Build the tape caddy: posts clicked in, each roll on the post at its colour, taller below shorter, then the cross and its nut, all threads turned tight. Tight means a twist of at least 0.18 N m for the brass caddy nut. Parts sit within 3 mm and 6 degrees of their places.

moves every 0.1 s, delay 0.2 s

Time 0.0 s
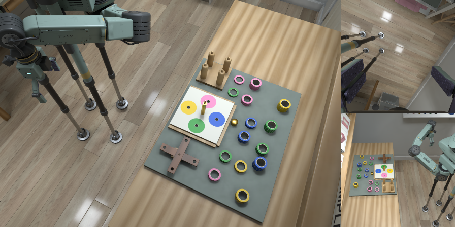C561 R394682380500600500496500400120e470652417

hold
B501498500
B505494500
B510487500
B515481500
B519475501
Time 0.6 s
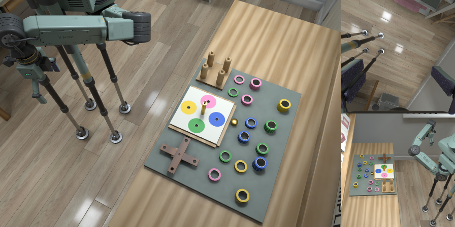C561 R397682376500600500496500400120e472652415

B523469501
B526465501
B528462500
B531459500
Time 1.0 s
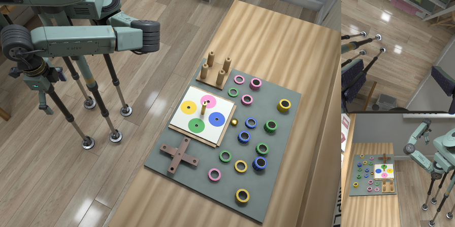C561 R406682362500600500496500400120e481652402

B531459501
B531459501
B531459501
B531459500
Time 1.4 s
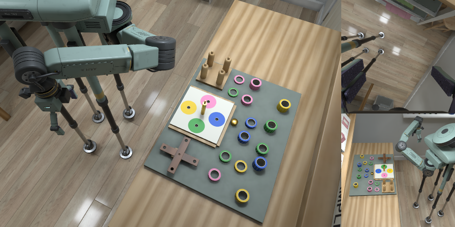C561 R418682347500600500496500400120e493652385

B529462500
B526466501
B521471501
B518476501
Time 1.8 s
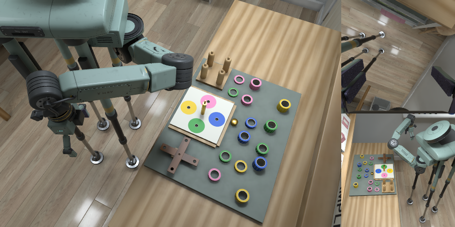C561 R430682330500600500496500400120e505652368

B513482500
B509488500
B504494500
hold
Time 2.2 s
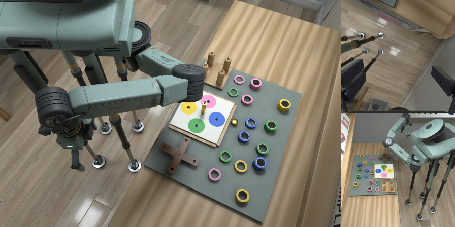C561 R436682321500600500497500400120e511652360

hold
hold
hold
R510502508500500500460
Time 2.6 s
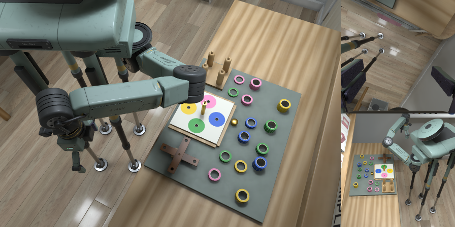C561 R436682321500600500497500400120e511652360

R521503518500500500460
R532505526500500501460
R539506531501500501460
R542507534501500500460
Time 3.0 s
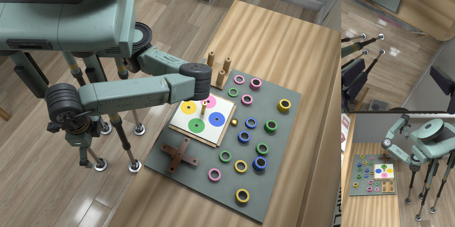C561 R443683328500600499497499400110e520654365

R541507534501500499460
R542507535500500499460e536510542
R542507535501500500462e533506550
R543507535501500500500e530503558
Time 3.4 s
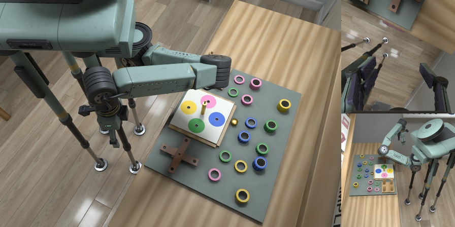C561 R461686342500600499497499400075e536659380

R541507534e525502561
R541506534e520501565
R542506535e515501571
R543507535e510505572
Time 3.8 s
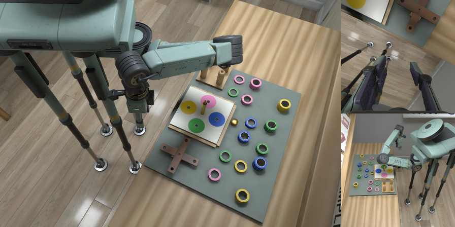C561 R478689356500600499497499400046e547660406

R542507534e503505573
R542507534e494501578
R542506535e485498580
R542506535e478498576
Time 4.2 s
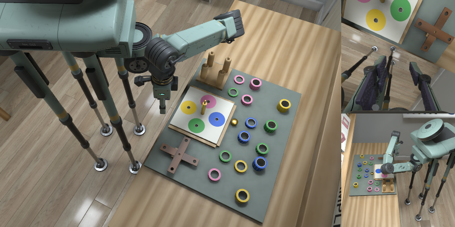C561 R499693373499600500497500400046e549662438

R542507534e473499569
R542507534e472504562
R542507534e467501556
R542507534500500499500e466502549
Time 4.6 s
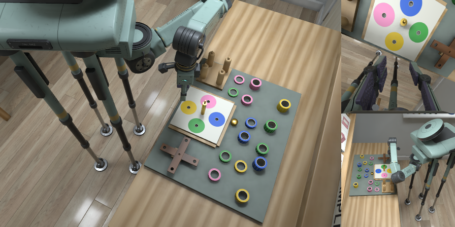C561 R516695387499600500497500400046e538663468

R542507534e466502542
R543507534e467500535
R543507535e469499529
R543507535e470494523
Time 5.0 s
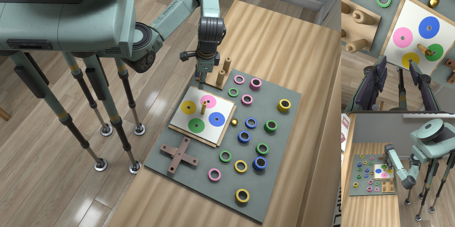C561 R534698402499600500497500400046e524664486

R541507533e478499517
R535505527e489506511
R528504521e492503507
R516502511e493497504
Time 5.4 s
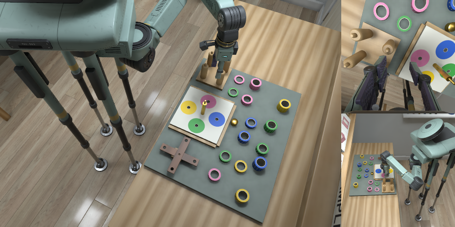C561 R548701414499600500497500400046e515665494

hold
R501500500
hold
R500502499
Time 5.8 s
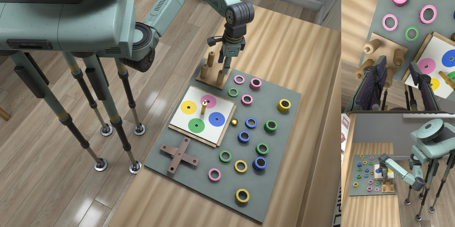C561 R552701417500600500497500400046e513664495

R499510498
R499519498
R499529499
R499535500
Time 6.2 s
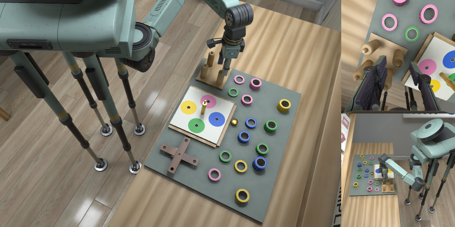C561 R552707416500600500497500400046e514666495

R499529500
R500519500
R500509500
R500503500
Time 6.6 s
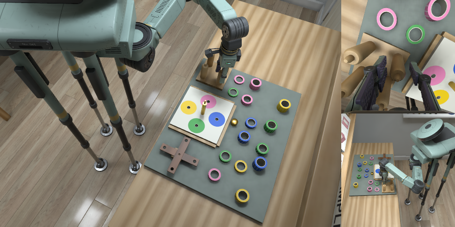C561 R551718417500600500497500400046e514672497

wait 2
R500500500500500500460
R500500500500500500460
R500500500500500500460
R500500499500500500460
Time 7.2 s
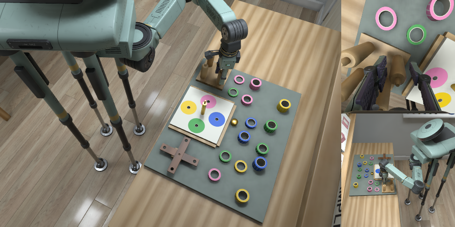C561 R551718417500600500497500400037e514673497

hold
R500500500
hold
hold
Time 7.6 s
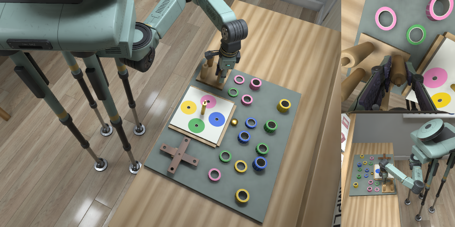C561 R551718416500600500497500400026e514672497

R500495500
R500488500
R498481496500503500500
R494477488500508500500
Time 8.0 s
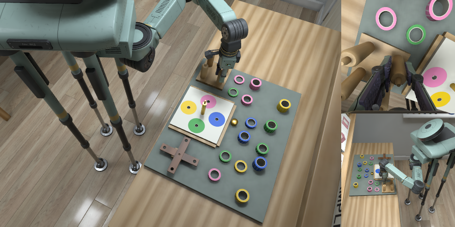C561 R551715416500600500496500400026e514672497

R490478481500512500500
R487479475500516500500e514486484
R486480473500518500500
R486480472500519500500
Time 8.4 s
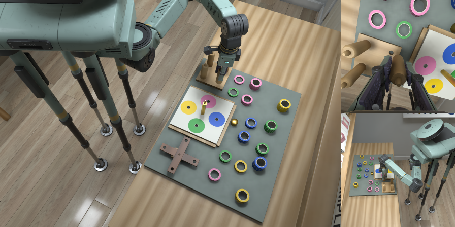C561 R547705408500600500477500403026e519667492

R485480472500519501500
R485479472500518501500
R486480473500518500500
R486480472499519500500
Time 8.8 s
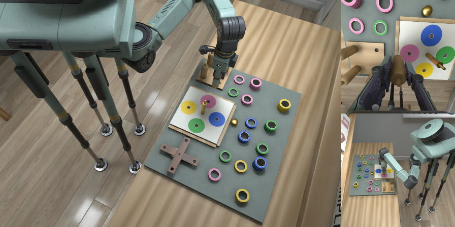C561 R541697396500600500451500413026e527662483

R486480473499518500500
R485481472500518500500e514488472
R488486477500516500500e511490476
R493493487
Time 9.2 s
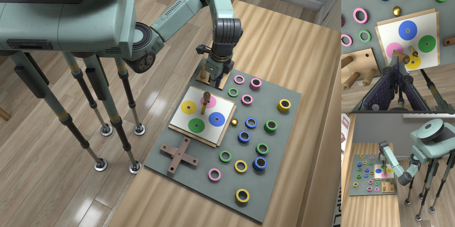C561 R535689386500600500432500426000e533657471

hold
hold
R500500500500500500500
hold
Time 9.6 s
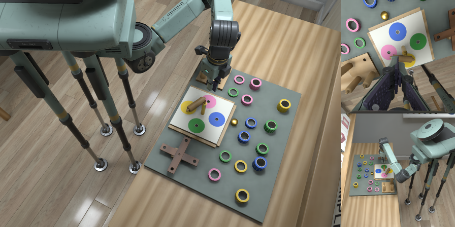C561 R534687382500600500427500432000e535656468

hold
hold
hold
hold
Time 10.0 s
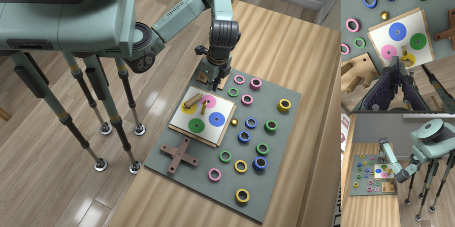C561 R534687382500600500427500432000e535656468

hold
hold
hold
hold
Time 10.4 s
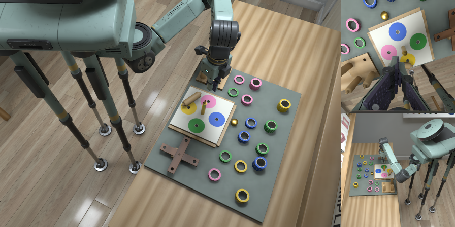C561 R534687382500600500427500432000e535656468

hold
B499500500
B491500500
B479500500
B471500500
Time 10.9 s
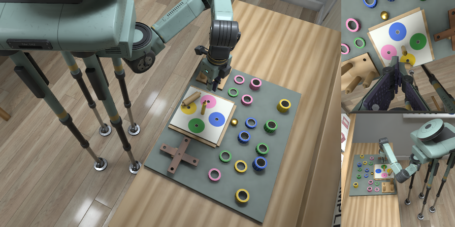C561 R532688382500600500427500432000e534656468

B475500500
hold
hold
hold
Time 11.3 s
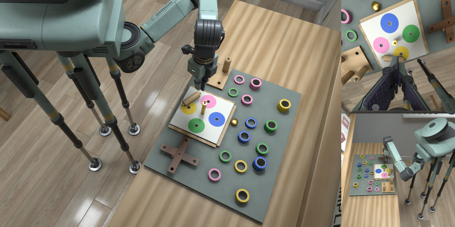C561 R522687383501600500427501432000e524656468

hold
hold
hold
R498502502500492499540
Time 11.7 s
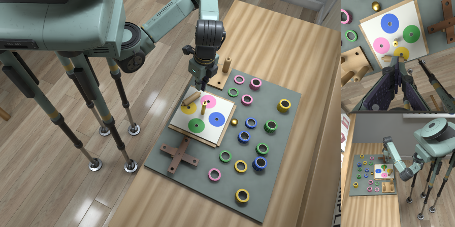C561 R524687383500600500427500432000e525656468

R495504503499485498540
R494505504499481497540
R494505504499481497540
R494505504499482497536
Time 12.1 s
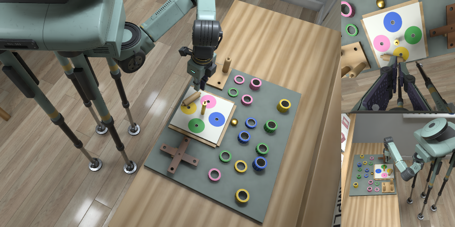C561 R522689384503600500440501420012e522654471

R494505504499482497500e493497507
R495505504499482498500e498503505
R495505504499482498500e496500505
R495506504499481497500e492494506
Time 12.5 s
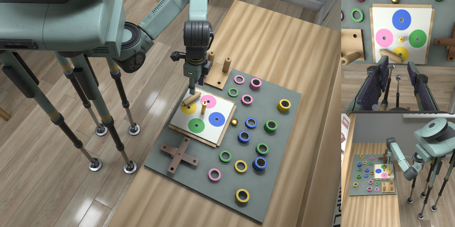C561 R520691385507600499463502407047e518652473

R494506504499481497500e495497505
R494507504499482497500e500502502
R496508504499482497500e498501502
R496508503499482497500e499500501
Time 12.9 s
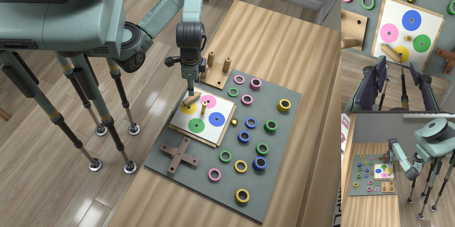C561 R517694387512599501490502400048e517651475

R495509503499481498500e502503500
R496511503500481497500e501499499
R497513503501482497500e502498497
R498516502501482497500e506501494
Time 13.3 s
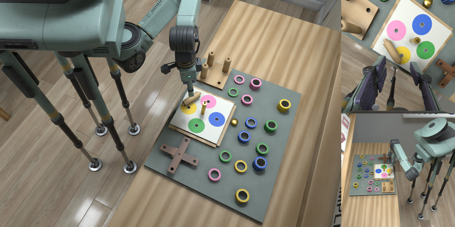C561 R516698388516599503517500402048e517651475

R499519501501482497500e510505491
R500521501502482496500e512506489
R500522501502482496500e513507488
R500521500501482497500e513507488
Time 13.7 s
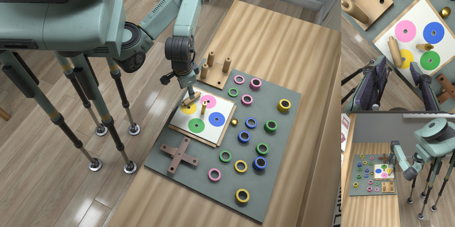C561 R515707389520597511546501411048e520652472

R500519500501484497500e508502489
R500512500501490498500
hold
hold
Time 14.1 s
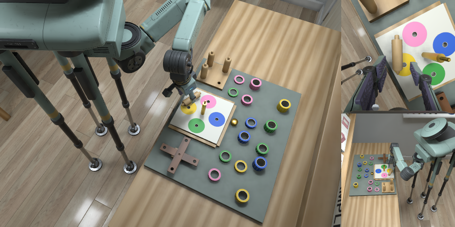C561 R515713389520597516562500421048e524653467

hold
R499505500
R499511500
R500517500500499500500
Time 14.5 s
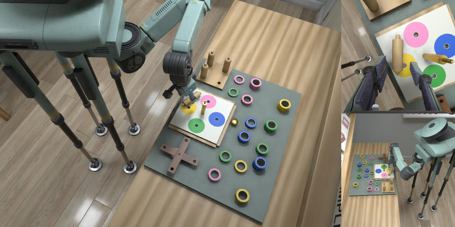C561 R515714389520597516562500422048e524653467

R500520499
R500518500e507510497
R499513500e509513498
R500507500
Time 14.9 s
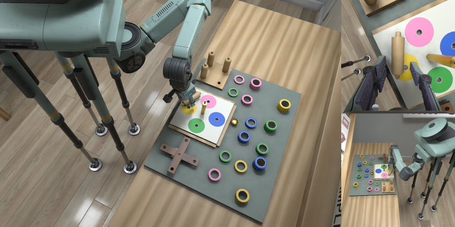C561 R515721389520597517563500422048e526656466

hold
hold
hold
R500500500500500500460
R500500500500500500460
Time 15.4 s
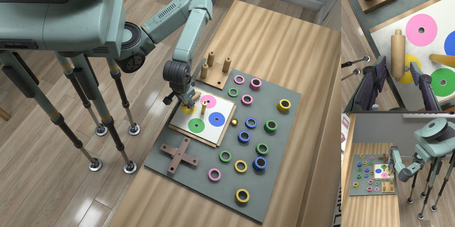C561 R515723389520597516563500422048e527658466

R500500500500500500460
R500500500500500500460
hold
hold
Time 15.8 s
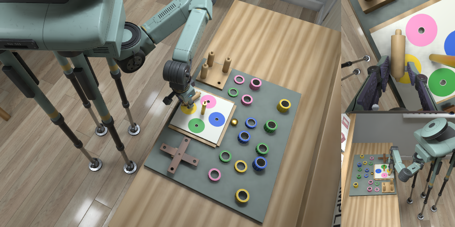C561 R515723389520597516563500422027e527658466

hold
hold
R500494500499500501500
R500484499498501502500
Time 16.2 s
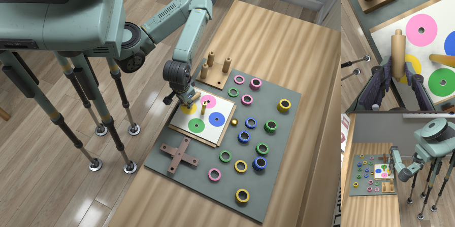C561 R515723389520597516563500422027e527658466

R500473500497500504500
R500462500496500506500
R499455500495500507500
R499453499495500507500
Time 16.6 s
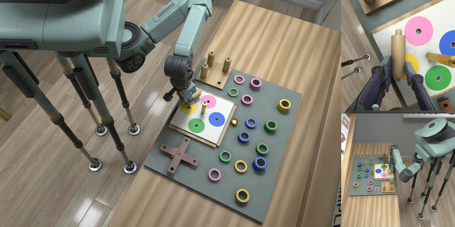C561 R515712389515598512562500422027e525658470

R500452499495500507500
R500454500495501507500
R499459500495501506500
R499466500496500505500
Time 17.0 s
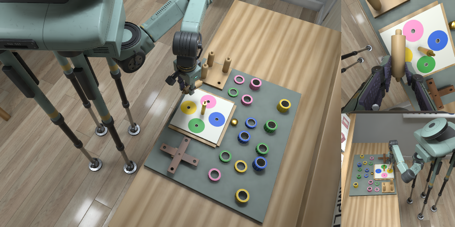C561 R515693389505600504562500422027e523657473

R500478499498500503500
hold
R500499500
hold
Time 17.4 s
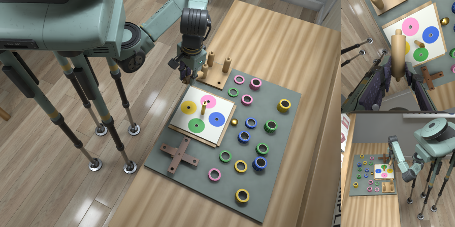C561 R514683389500600500562500421027e522656472

R500500500
R500500499500500501500
R500501497498502504500e499502503
R499503495494505508500e498506508
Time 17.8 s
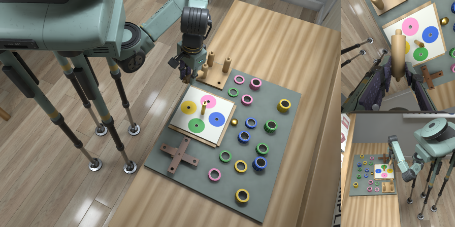C561 R514683389499600500561500421027e522656472

R500503492490508514500e497510512
R502501489487510520500e497511512
R507498486484511525500e499512509
R512495484482510530500e504511502
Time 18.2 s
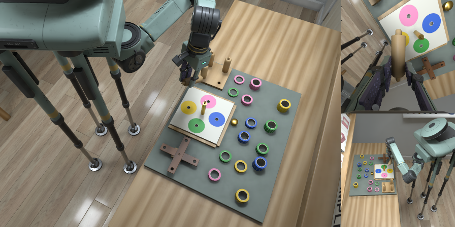C561 R515683385475596486551501414027e521659476

R519494483483508533500e508509496
R526493483484505533500e511506489
R533493484484501531500e512505486
R536494487486497527500e510503487
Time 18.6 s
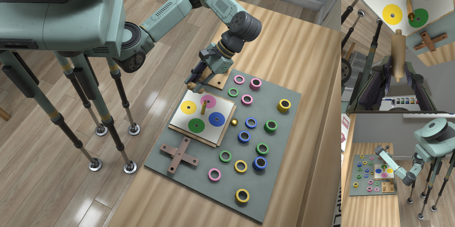C561 R522681378436571472542501409027e524663474

R539496489487493524500e509504489
R538498492489491519500e507503491
R536499495491491515500e506503492
R527500497494492510500e504501494
